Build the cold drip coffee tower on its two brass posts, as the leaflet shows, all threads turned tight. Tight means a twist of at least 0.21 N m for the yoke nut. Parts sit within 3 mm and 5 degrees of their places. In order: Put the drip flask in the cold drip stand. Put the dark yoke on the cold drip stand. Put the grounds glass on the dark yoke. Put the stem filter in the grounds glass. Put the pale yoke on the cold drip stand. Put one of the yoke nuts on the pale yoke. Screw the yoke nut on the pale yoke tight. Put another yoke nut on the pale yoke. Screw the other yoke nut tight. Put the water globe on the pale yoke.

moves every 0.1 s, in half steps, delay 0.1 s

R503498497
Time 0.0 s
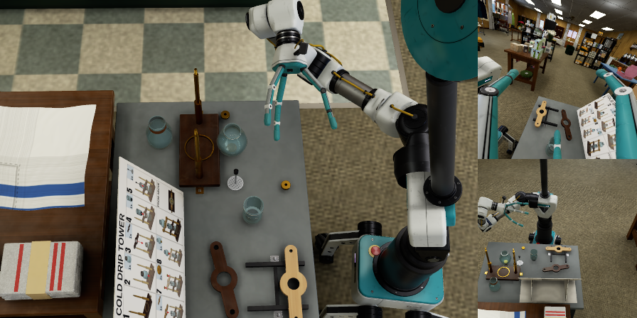C564 R538795420504527404402522502175t500404700i583548700m417548700e566857508

R505494497
R507482497e503492495
R509466498502500502500e506476491
R509450496e511458486
R509436496e514444485
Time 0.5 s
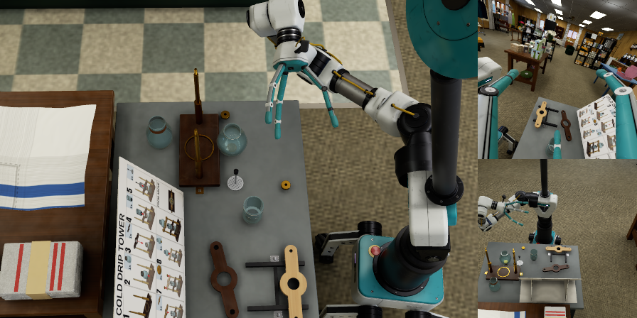C564 R539791420504527404402521502175t500404700i583548700m417548700e567853507

R505426495e514434483
R503426497e516434485
R503432497e517436488
R503438497e519440490
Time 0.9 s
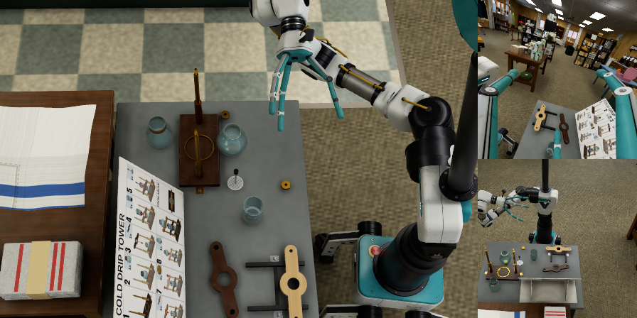C564 R540780420504527404402521502175t500404700i583548700m417548700e568842504

R500442498e521444490
R501442496e521444490
R500442498e521442490
R500442498e521442490
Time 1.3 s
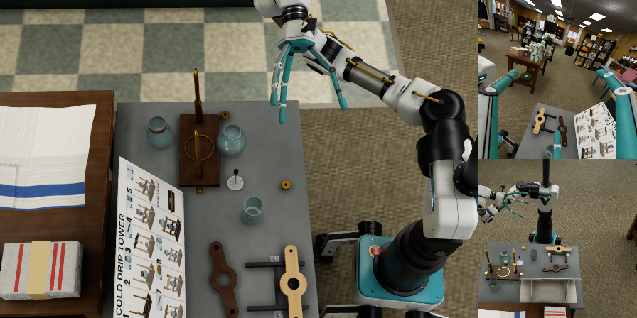C564 R540771420504527404402521502175t500404700i583548700m417548700e571832502

R500440498e518440492
R500442498e518442492
R499442496e518442494
R499444496e518442494
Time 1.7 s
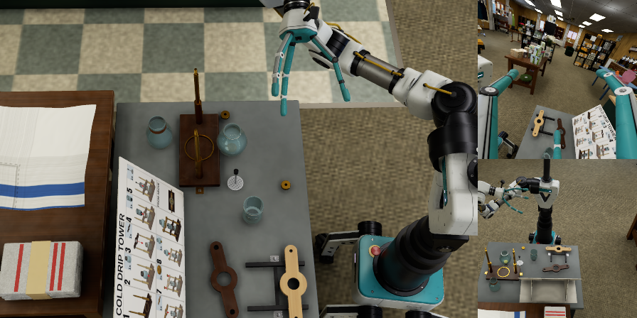C564 R540762420504527404402521502175t500404700i583548700m417548700e573823501

R498444498500500500500e516442493
R498446498e516444493
R498448498e516446493
R497456497e519452496
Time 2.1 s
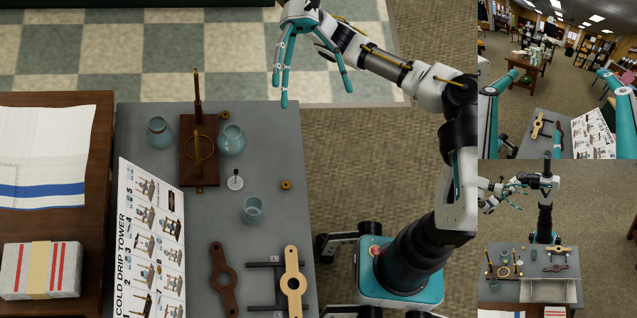C564 R539754420504527404402521502175t500404700i583548700m417548700e576813499

R498466498e517462498
R498482498500500498500
R498492498
hold
